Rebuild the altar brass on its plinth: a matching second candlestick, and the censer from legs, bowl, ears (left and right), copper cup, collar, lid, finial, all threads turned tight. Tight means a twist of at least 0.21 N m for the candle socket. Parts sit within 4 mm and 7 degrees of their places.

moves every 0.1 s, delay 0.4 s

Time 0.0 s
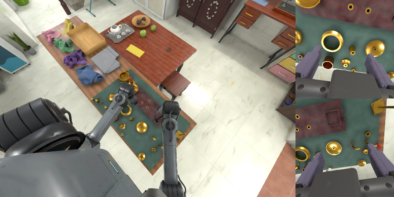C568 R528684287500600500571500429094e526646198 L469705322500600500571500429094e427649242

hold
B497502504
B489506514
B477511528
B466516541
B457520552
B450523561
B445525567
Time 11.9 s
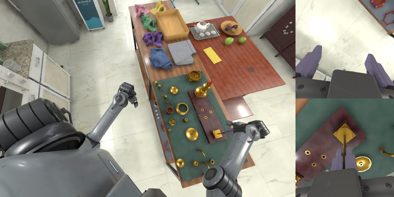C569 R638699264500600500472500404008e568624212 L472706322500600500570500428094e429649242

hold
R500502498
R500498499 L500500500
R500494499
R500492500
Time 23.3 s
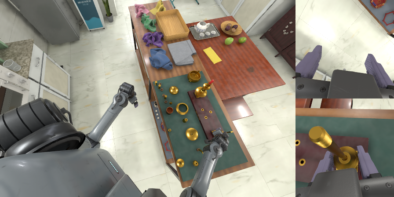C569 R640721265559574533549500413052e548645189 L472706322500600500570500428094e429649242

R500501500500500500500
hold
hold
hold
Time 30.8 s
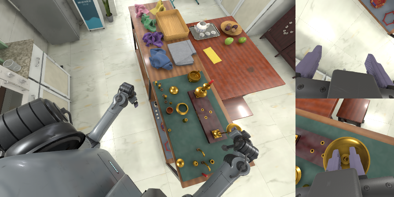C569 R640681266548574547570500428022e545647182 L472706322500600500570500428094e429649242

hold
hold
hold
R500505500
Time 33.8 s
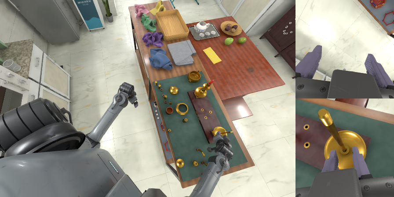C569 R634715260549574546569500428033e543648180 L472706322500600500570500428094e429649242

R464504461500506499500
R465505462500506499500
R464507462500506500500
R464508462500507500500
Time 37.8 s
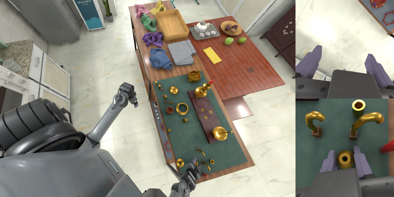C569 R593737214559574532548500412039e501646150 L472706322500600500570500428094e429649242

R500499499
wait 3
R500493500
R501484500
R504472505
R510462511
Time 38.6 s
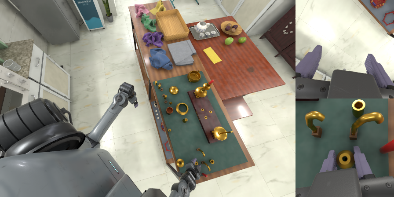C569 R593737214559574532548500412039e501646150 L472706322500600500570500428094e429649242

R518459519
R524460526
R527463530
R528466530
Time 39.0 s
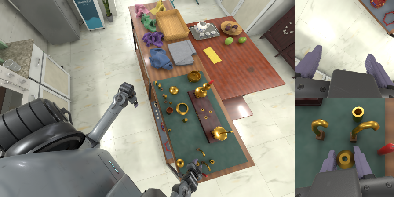C569 R593730215559574532548500412039e499645148 L472706322500600500570500428094e429649242

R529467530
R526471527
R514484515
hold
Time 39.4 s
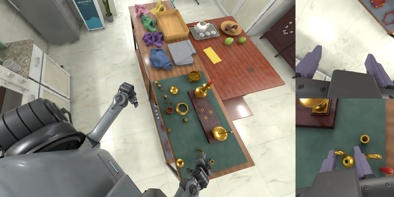C569 R603712225559574532548500412036e503647153 L472706322500600500570500428094e429649242

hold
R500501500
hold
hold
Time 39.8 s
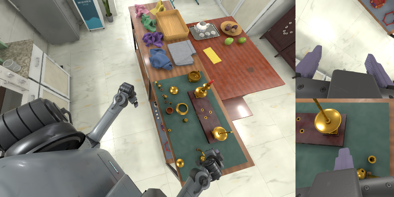C569 R613701236559574532548500412000e512650161 L472706322500600500570500428094e429649242

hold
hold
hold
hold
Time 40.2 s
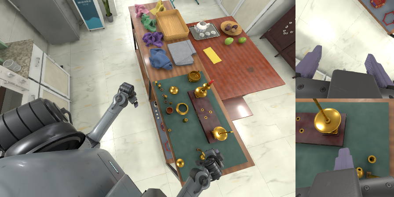C569 R613701236559574532548500412000e512650161 L472706322500600500570500428094e429649242

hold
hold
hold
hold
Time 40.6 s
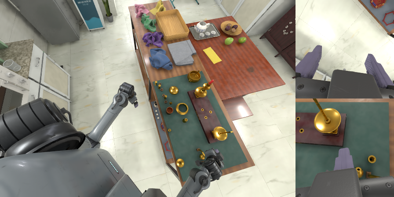C569 R613701236559574532548500412000e512650161 L472706322500600500570500428094e429649242

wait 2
R499503498498498501540
R499506495495495501540
R498508492490488502540
R497510491485482504540
R496511490483477506540
R495512489482474507531
R495512488483473508500
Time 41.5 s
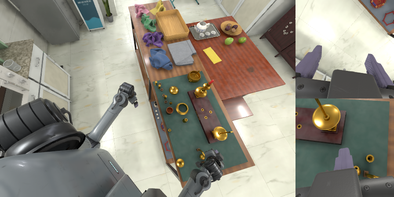C569 R613703234556577531553496416002e513650160 L472706322500600500570500428094e429649242

R495512489485472508500
R494512490487471509500
R494511489488470509500
R494511489490470509500
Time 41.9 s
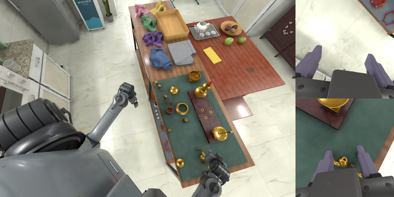C569 R611708229538589526580483443055e521650155 L472706322500600500570500428094e429649242

R494511490491471510500
R495509492494475509500
R497506493497481507500
R497505494498489504500
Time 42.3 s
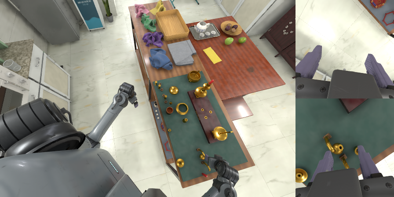C569 R608713224515597520598487487054e527651163 L472706322500600500570500428094e429649242

R498504496499495502500
R499503497
hold
hold
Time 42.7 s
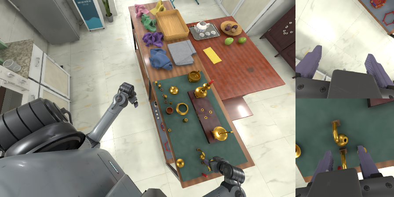C569 R607717221498599515598499522054e533650174 L472706322500600500570500428094e429649242

hold
R500498502500504499494
R501497503500509499500
R501497504499517499500
R501496504499526498500
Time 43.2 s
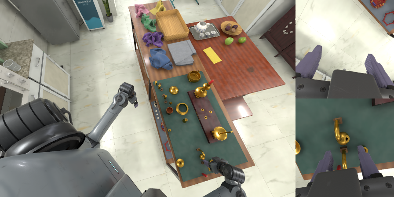C569 R606718220496599514597500524054e534650175 L472706322500600500570500428094e429649242

R501496503499531497500
R501496503499533496500
R501496504498534496500
R501497504497534497500
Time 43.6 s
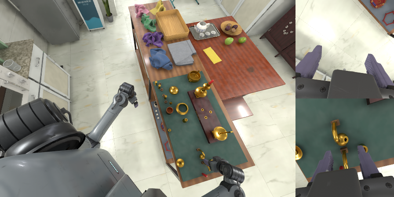C569 R607717221500599513600499510051e533650174 L472706322500600500570500428094e429649242

R501499504497534498500
R500499504498534498500
R500500504497533498500
R500501503496534499500
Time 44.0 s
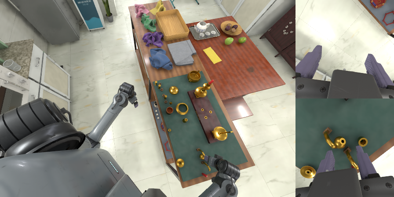C569 R607715222510599509592494461048e529651166 L472706322500600500570500428094e429649242

R500502503497534499500
R499502504497534499500
R497503503496534500500
R498503503496534501500
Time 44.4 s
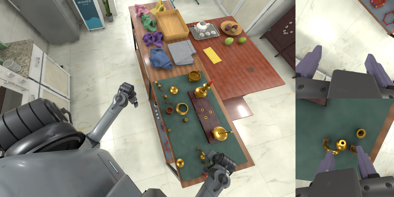C569 R607715224515599497560489421048e534650163 L472706322500600500570500428094e429649242

R498504503497533501500
R497504503497532501500
R497504503497528502500
R498503503498522502500
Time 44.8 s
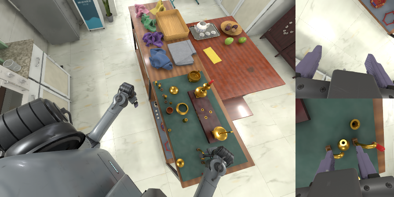C569 R606716226511598485511483402048e541649167 L472706322500600500570500428094e429649242

R499503503499514501500
R499503502499508500500
hold
hold
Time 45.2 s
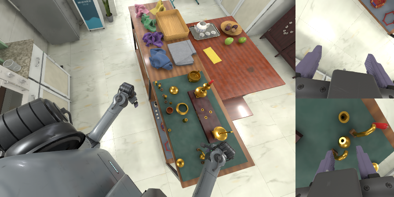C569 R605718227499597477465479409048e545648175 L472706322500600500570500428094e429649242

hold
R500506498
R500513496
R499523494
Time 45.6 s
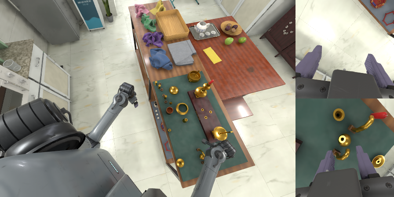C569 R605719228495597476452477415048e546647178 L472706322500600500570500428094e429649242

R499530493
R499531493501500500500
R499526494
R499518495
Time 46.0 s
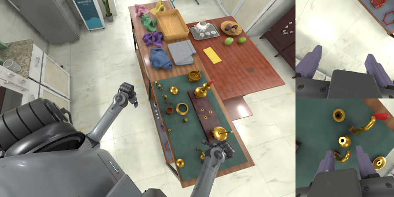C569 R605721227495597476452477415048e546648179 L472706322500600500570500428094e429649242

R499510497500500500460
R500505499500500500460
R501502500500500499460
hold
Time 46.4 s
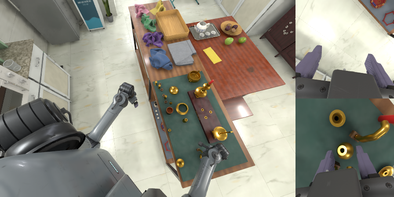C569 R604734224495597477452477415048e544647182 L472706322500600500570500428094e429649242

R500500500500500500460
R500500500500500500490
R500500500500500500490
R500500500500500500490
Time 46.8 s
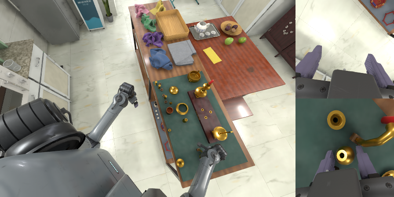C569 R604737223495597477452478415042e544647183 L472706322500600500570500428094e429649242

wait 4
R500496501500498500500
R501492502500496500500
R505489502500494500500
R508489500500492500500
R512492498500490500500
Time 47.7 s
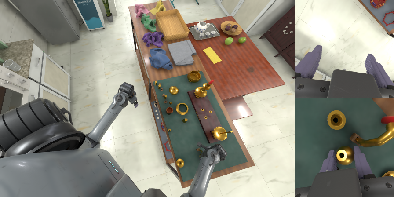C569 R604737223496597477452478415039e544647183 L472706322500600500570500428094e429649242

R514495496500490501500
R512493497500492500500
R509490500500495500500
R508484503
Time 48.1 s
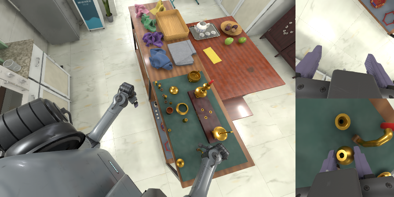C569 R607733224498597477462478410039e545647181 L472706322500600500570500428094e429649242

R511476507
R513470511501499498500
R513467514502497496500
R513467516504494493500
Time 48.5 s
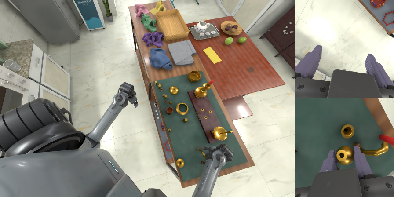C569 R611729223500597476471477407039e547647179 L472706322500600500570500428094e429649242

R514467518507492489500
R513468519508490487500
R513468520509489487500
R513468521509489488500
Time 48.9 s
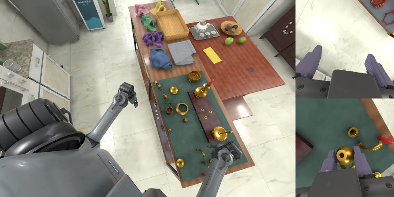C569 R617716228505598479474481405039e550646179 L472706322500600500570500428094e429649242

R514467521509489488500
R513468520510488489500
R512469520510488489500
R512470522510488489500
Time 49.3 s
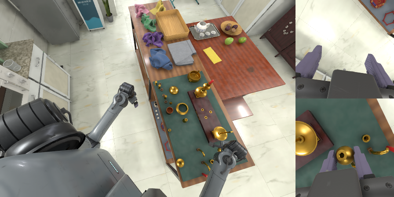C569 R623702237526596494487498401039e550647173 L472706322500600500570500428094e429649242

R514472524510487490500
R515477528510487491500
R516485530509488491500
R515494529506492493500
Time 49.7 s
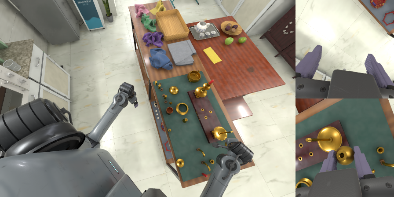C569 R628688246542590514506513401039e547648171 L472706322500600500570500428094e429649242

R514501525504495496500
R510505516
R504507507
R500505502
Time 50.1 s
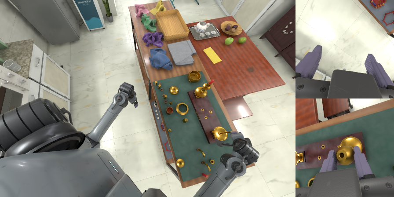C569 R635679258549580534526524407039e543648177 L472706322500600500570500428094e429649242

hold
hold
R500501500501500500500
R500503500502500499500
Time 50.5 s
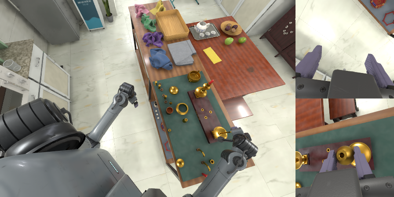C569 R639682264549578538530525408039e545647182 L472706322500600500570500428094e429649242

R500505500502500499500
R500505501502500500500
R501505501
R500505500
R500503499
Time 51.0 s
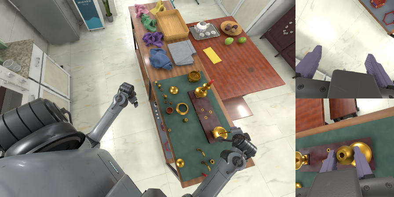C569 R639683264550578539530527408039e545647182 L472706322500600500570500428094e429649242

hold
hold
hold
R500506500
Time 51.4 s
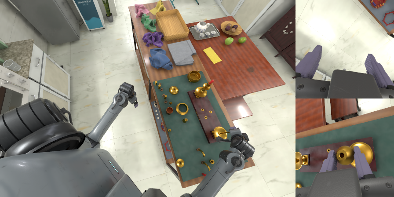C569 R639685265550577540530528409039e544647182 L472706322500600500570500428094e429649242

R500515500
R500528500
R500538500
R500544500
R500544500
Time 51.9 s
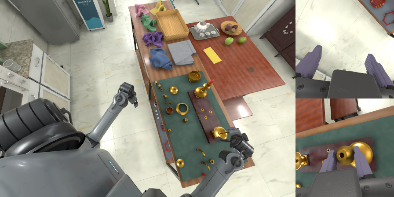C569 R639686265550577540530528409039e544648182 L472706322500600500570500428094e429649242

R500536500
R500526500
R499517500
R500510500500500500511
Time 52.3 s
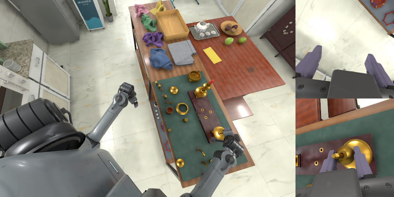C569 R639702265550577540530528409039e544647183 L472706322500600500570500428094e429649242

hold
hold
hold
hold
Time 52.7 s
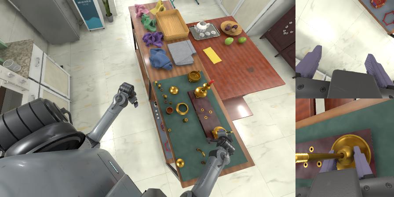C569 R639715264550577540530528409039e546646185 L472706322500600500570500428094e429649242

hold
hold
hold
R496496498500500500503
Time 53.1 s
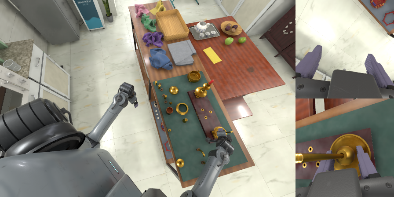C569 R639716265550577540530528409050e546646186 L472706322500600500570500428094e429649242

R492490496
R483485497499499500500e486506485
R473483501498498500500
R466488508497495501500
R462496516495492501500
R459504520493490501500
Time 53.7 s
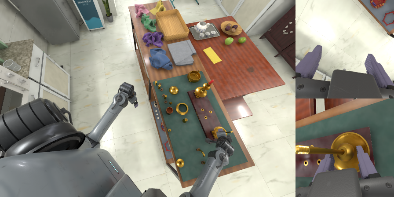C569 R636713263550577540530528409050e544647184 L472706322500600500570500428094e429649242

R456510521492489501500
R455514521492488501500
R455516520492488500500
R455516520492488499500
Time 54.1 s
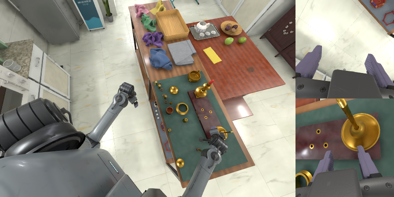C569 R621709268545580539538523410053e537649179 L472706322500600500570500428094e429649242

R456516520492488499500
R459515519493488499500
R463513517493489498500
R469511514495492499500
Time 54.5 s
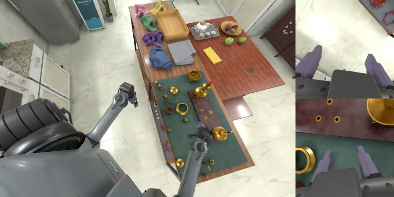C569 R601715277538585537554512416053e535649181 L472706322500600500570500428094e429649242

R476508512497496499500
R484505507499498500500
R491503504500499500500
hold
